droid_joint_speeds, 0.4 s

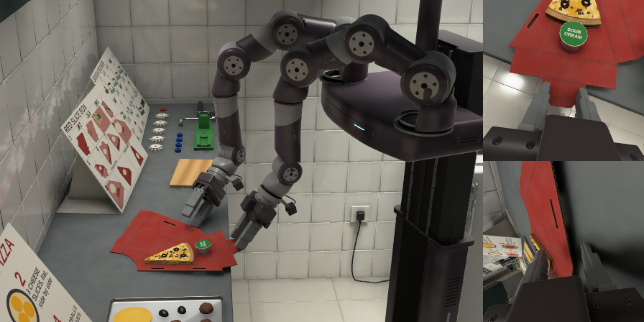R joints 21 81 28 76 -52 -58 85, 495 -200 936, 68 45 -57, -48 -32 -82, 49. L joints -43 62 43 76 36 -34 1, 414 -41 940, 55 -6 -83, -10 -99 0, 39. Torso joints 975. Base. Camera 917 1355 1824, -31 -86 -41, -94 34 0

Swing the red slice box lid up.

[-0.10, 0.03, -0.04, -0.06, 0.06, 0.04, 0.07, 0.47, 0.01, 0.00, 0.00, 0.00, -0.01, 0.00, 0.00, 1.00, 0.000, 0.000, 0.000, 0.000]
